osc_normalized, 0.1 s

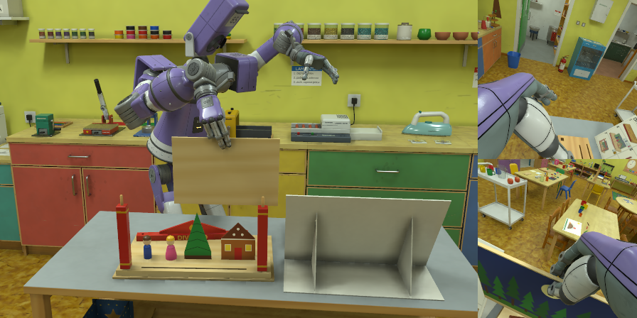R 640 -310 382, 18 24 -95, 77 -63 -1, 0, tips 16 38 124, 24 53 125, 7 52 125, -10 43 56. L 477 244 513, 64 -40 -66, -53 -85 -1, 96, tips 15 12 123, 21 -106 124, 4 -106 125, -13 -107 122. Base. Camera 1708 -1103 704, -76 60 -27, 62 79 0

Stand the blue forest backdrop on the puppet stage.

[0.000, 0.000, 0.000, 0.000, 0.000, 0.000, 1.00, 0.000, 0.000, 0.000, 0.000, 0.000, 0.000, 0.000, 0.000, 0.000, 0.000, 0.000, 0.000, 0.000, 0.000, 0.000, 0.000, 0.000, 0.000, -1.00, 0.000, 0.000, 0.000, 0.000, 0.000, 0.000, 0.000, 0.000, 0.000, 0.000, 0.000, 0.000, 0.056, 0.094, 0.047]
